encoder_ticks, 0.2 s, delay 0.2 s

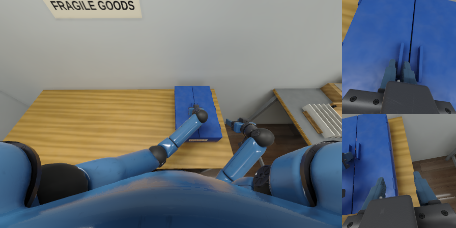R joints 40 -11 138 27 -90 -31, 424 -375 227, 71 0 -70, 0 -100 1, 60. L joints -48 27 70 -35 -68 53, 585 -166 123, 71 1 -71, 1 -100 -1, 17. Torso joints 718. Base. Head 0 58. Camera 99 0 830, 53 0 -85, 0 -100 0
2508,1928,3621,2357,1024,1693,60,1503,2358,2847,1651,1270,2646,17,718,0,0,2048,2047,2707

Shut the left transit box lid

2508,1928,3621,2357,1023,1693,60,1499,2354,2871,1654,1250,2636,23,718,0,0,2048,2047,2707
